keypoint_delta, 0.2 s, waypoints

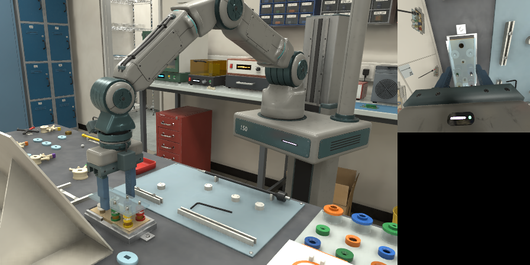R -170 327 636, 0 100 0, 62 0 79, 57. Camera 385, 0 27 96, 100 -2 0

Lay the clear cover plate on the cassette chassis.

R500503500506500508494500492
